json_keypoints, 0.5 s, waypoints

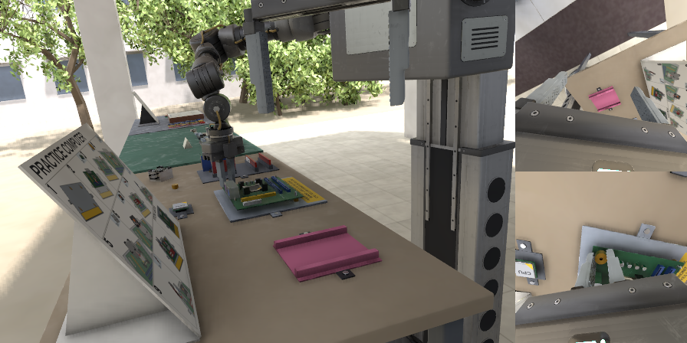R 411 -309 38, 0 0 -100, -96 -29 0, 20. L 511 369 304, 0 0 -100, 69 -73 0, 110. Base. Camera 704 664 334, -36 -90 -26, -91 40 -11
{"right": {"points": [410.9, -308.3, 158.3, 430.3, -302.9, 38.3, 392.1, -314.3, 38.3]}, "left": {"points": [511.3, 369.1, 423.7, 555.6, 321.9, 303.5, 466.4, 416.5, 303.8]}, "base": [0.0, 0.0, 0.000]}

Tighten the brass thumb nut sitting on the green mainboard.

{"right": {"points": [411.1, -308.1, 159.1, 421.2, -321.6, 39.1, 400.9, -294.5, 39.2]}, "left": {"points": [511.3, 369.5, 423.2, 555.3, 322.5, 302.9, 466.1, 417.1, 303.5]}, "base": [-0.3, 0.0, 0.000]}
